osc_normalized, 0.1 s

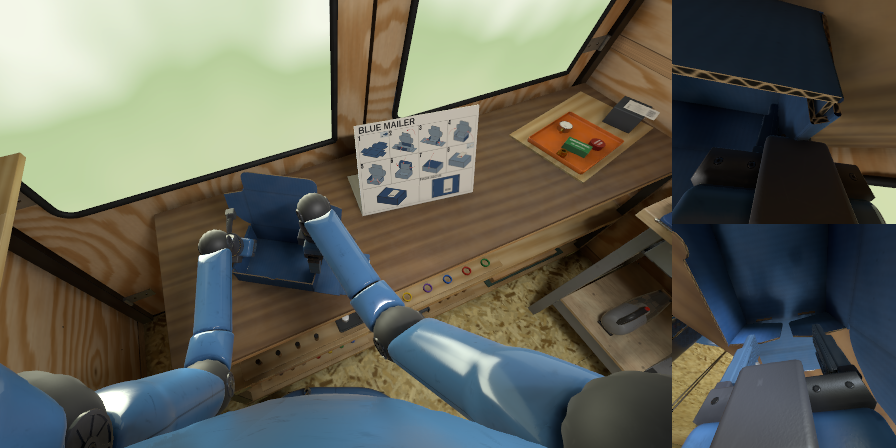R 512 50 84, 0 1 -100, 99 -13 0, 76. L 576 272 28, 49 -8 -87, 15 99 0, 18. Base. Head 0 56. Camera 95 -3 861, 56 0 -83, 0 -100 0

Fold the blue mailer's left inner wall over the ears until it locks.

[0.000, 0.000, 0.000, 0.000, 0.000, 0.000, -0.63, 0.001, 0.003, -0.005, 0.000, 0.000, 0.000, 0.71, 0.000, 0.000, 0.000, 0.000, 0.000]
